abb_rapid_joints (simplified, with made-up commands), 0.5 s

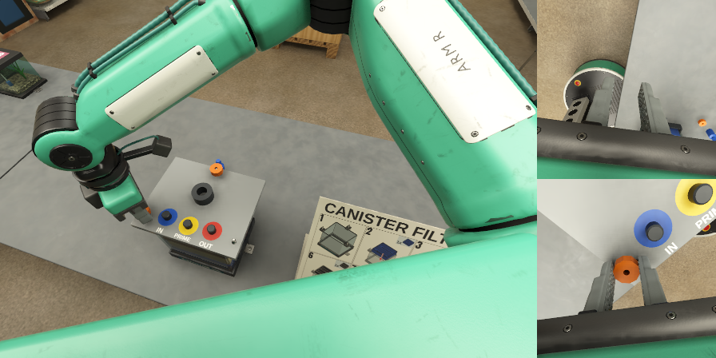R joints 109 -11 -107 97 107 -68 167, 390 188 197, 0 0 -100, -91 -43 0, 27. L joints 112 92 -93 119 -81 107 -90, 401 504 317, -1 0 -100, 88 -48 -1, 28. Torso joints 656. Base. Camera 124 -10 635, 55 -11 -83, -19 -98 0
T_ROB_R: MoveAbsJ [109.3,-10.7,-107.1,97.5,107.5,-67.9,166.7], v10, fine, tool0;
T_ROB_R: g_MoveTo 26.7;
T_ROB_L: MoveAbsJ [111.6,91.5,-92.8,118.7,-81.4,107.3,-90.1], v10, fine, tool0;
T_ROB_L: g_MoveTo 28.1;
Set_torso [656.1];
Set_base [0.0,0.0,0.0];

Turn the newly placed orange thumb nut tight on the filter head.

T_ROB_R: MoveAbsJ [107.0,-10.2,-105.2,97.3,105.4,-70.7,139.9], v20, fine, tool0;
T_ROB_R: g_MoveTo 41.7;
